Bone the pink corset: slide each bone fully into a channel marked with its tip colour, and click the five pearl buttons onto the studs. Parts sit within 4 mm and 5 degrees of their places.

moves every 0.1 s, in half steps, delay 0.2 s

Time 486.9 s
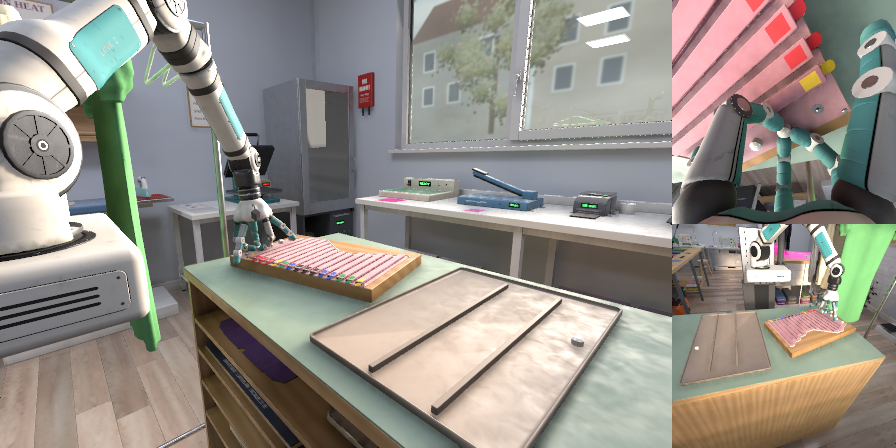C512 R441566477509600500418507557014t500486632i607465634m509512632r491512632l393465633e421436401

Ri499500500m501501500
Rt500498500r499501500
Rm501501500r499501500
Rt500496500m502503500r498503500
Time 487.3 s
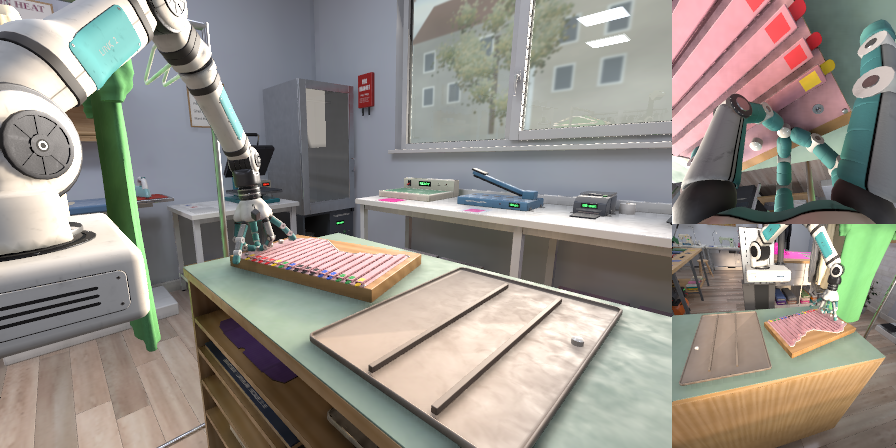C512 R441566477509600500418507557015t500485632i606466635m510513632r491513632l393465633e421436401

Rt500493500i502499499m503504500r497504500l498500499
Rt500492501i505499497l496499497
Rt500493501i505498496l496499497
R499496498t500495502i504499497l497499497
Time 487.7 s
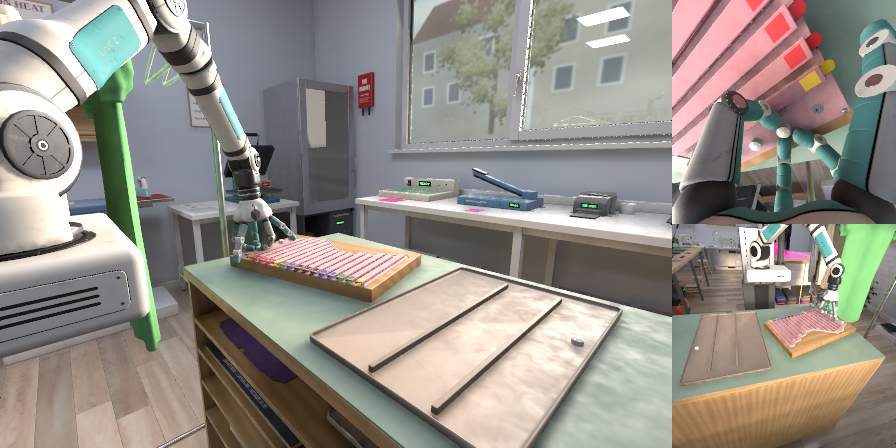C512 R441566477509600500418507557024t500480631i608465633m512516632r488516632l391464632e421436401

R501486496i503499498
R499474498l498500499
R491476504500500506500t500501501
R483486510499500510500t500503500l499500500
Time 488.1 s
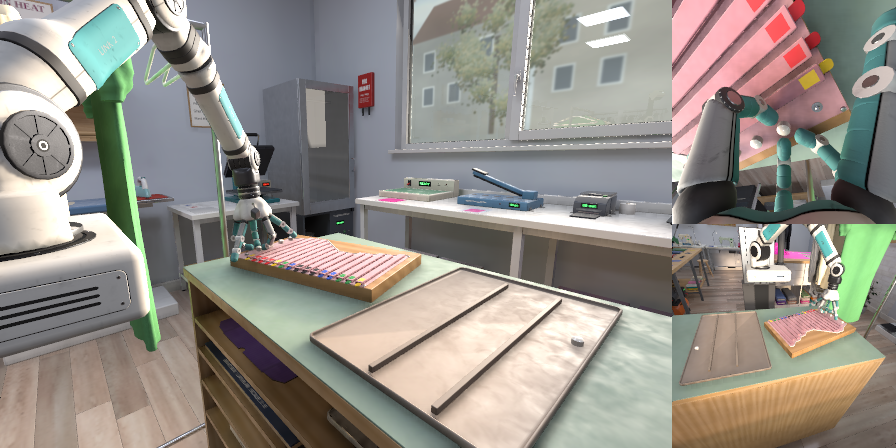C512 R441564477509600501419507558029t500475633i613463629m513517632r488517632l388464629e421435400

R482494512499500512500i502500498
R482498512499498510500
R488502505500500506500i502499498
R496506501i503499497
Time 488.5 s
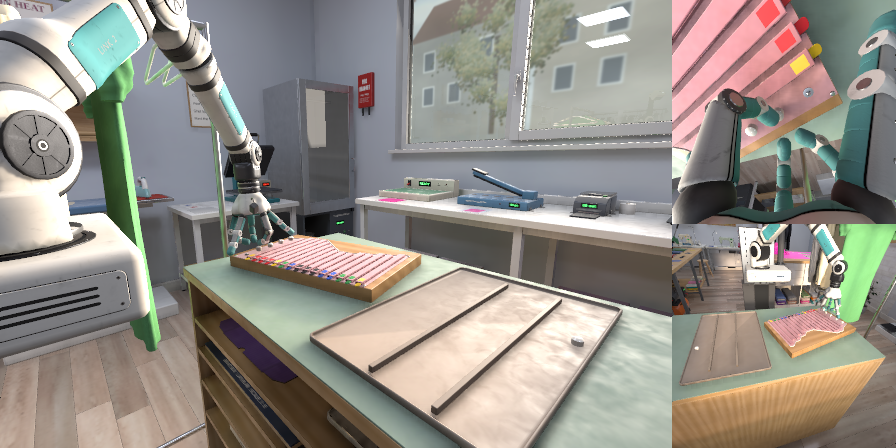C512 R437562480501600500418501557027t500478633i611464631m513517632r488517632l388464630e421436401

R501512496i502499498
R501516496
hold
R499510498
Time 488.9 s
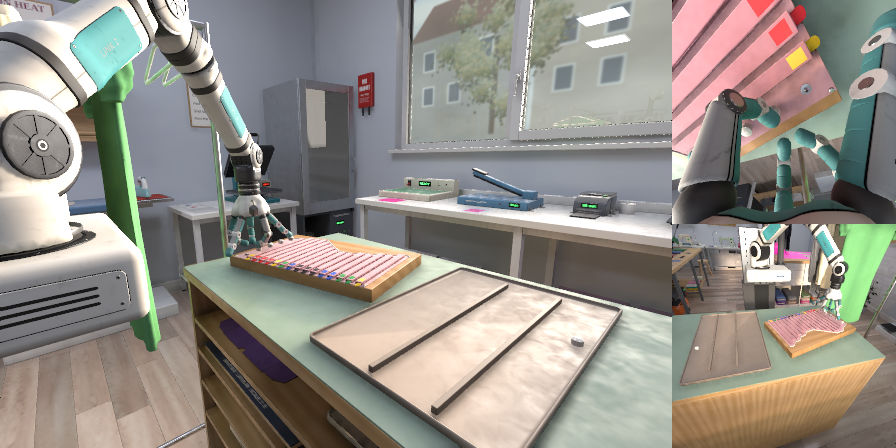C512 R437564480501600500418501558026t500480631i612464630m513517632r488517632l388464630e421437402

Rt500498503
Rt500498504
hold
Rt500497505
hold
Rt500497505
Rt500497506
hold
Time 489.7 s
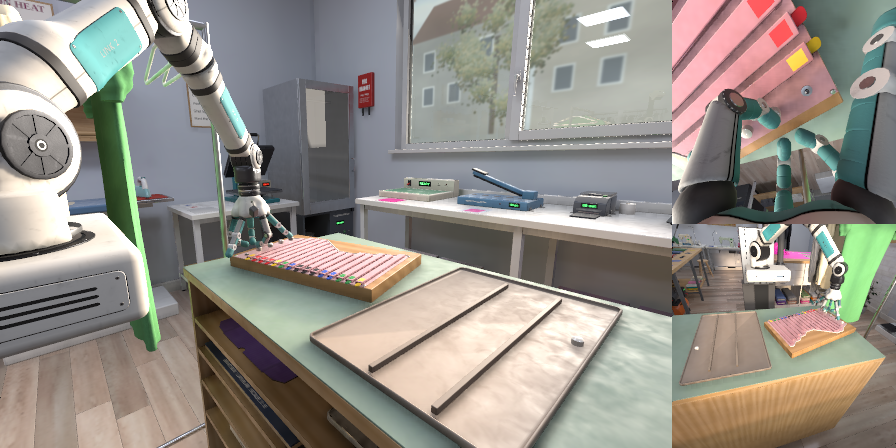C512 R437564480501600500418501558026t500479631i613463629m513517632r488517632l388464630e421438402

R499506498t500496506
R499488498
R506470491
R535466470501510502500
R565474449501518502500t500502497
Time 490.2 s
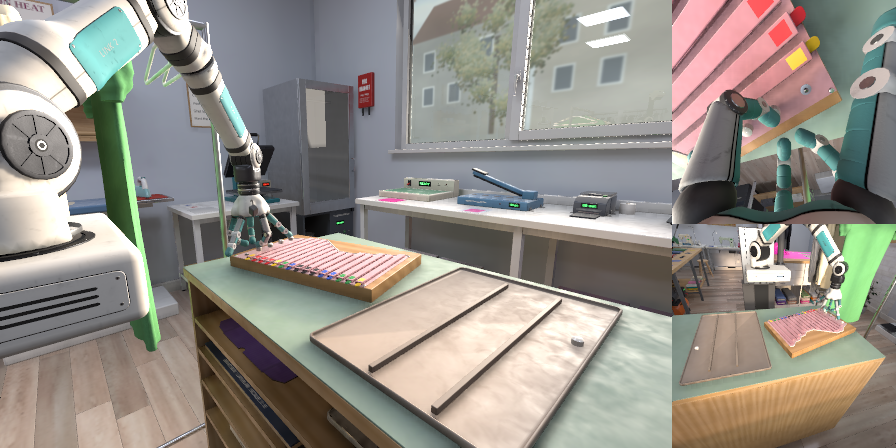C512 R437562480501600500418501557028t500477636i613463629m513517632r488517632l388464630e421436400

R583488435500524500500
R588498432500526500500t500502496
R588502432500526500500
R588502432500524500500t500500499
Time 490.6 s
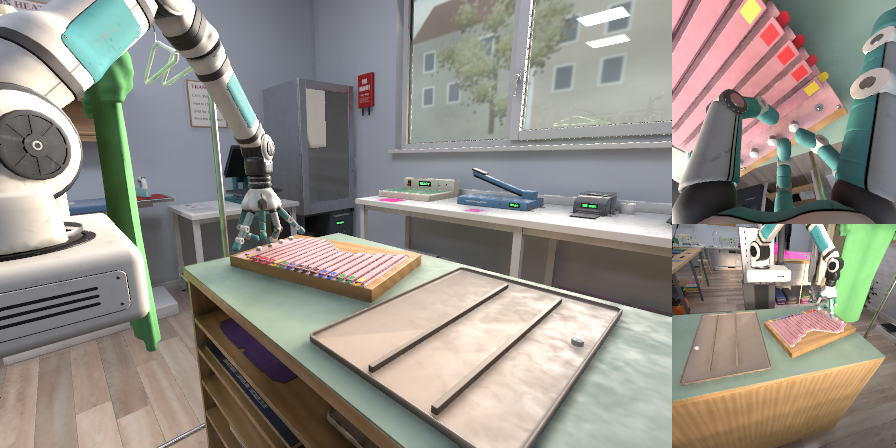C512 R451558469500600500427500568027t500478634i613463629m513517632r488517632l388464630e428431393

R588502430498524499500
R590500430498526499500
R588500432501526498500
R588502432501526498500
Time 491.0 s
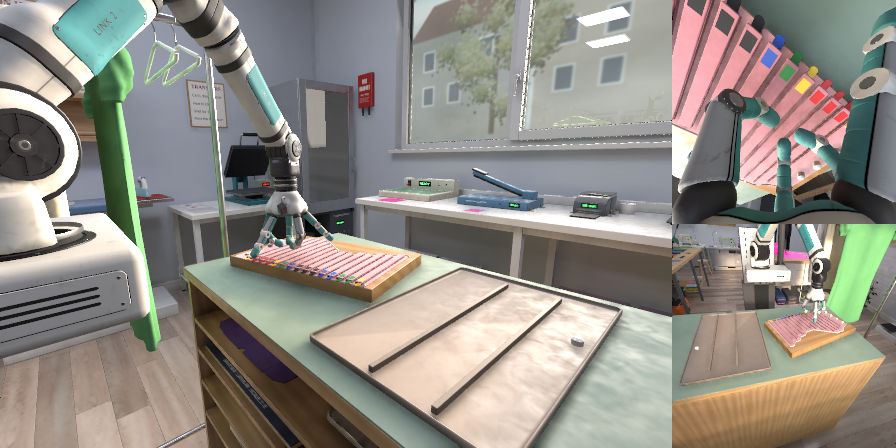C512 R470559455499600500441500580027t500478632i613463629m513517632r488517632l388464630e436428387

R588502430498526499500
R590502430498526499500
R590502432501524498500
R588502432501524498500
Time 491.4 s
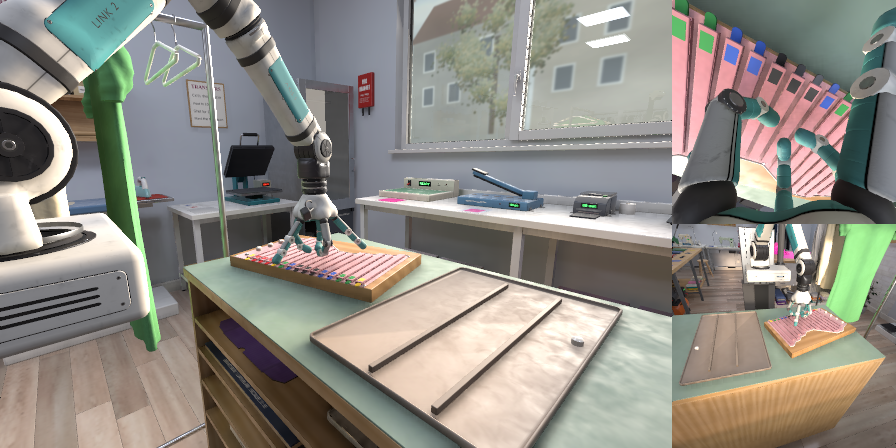C512 R489560441499600500457500590027t500478632i613463629m513517632r488517632l388464630e444428381

R588500432500526500500
R588500432500526500500
R588502432499526498500
R588502432499524498500
